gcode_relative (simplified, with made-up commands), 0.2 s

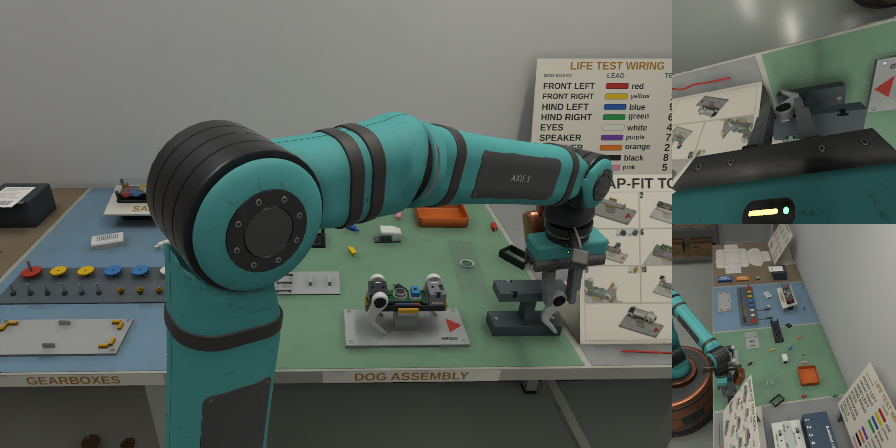R 556 -420 97, 4 -12 -99, -30 95 -12, 28. Camera -208 -238 616, 84 24 -48, 27 -96 0

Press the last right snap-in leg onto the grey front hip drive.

G91 G1 X0.6 Y0.0 Z-0.6 A0.1 B0.1 C0.0 S21.9
